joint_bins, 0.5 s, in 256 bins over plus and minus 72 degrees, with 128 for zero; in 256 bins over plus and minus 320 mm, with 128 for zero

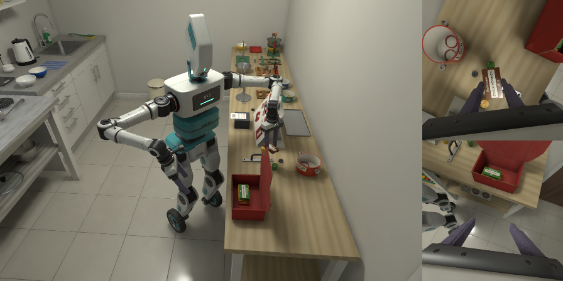R joints 82 92 -80 114 -74 71 -37, 406 -367 188, 23 35 -91, 83 -55 0, 100. L joints 86 51 -87 109 -98 86 47, 467 218 146, 12 -2 -99, -19 -98 0, 51. Torso joints 388. Base. Camera 1192 -901 1166, -59 53 -61, 67 75 0

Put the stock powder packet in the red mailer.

128 128 128 128 128 128 128 200 127 100 124 139 124 126 127 95 128 128 128 128
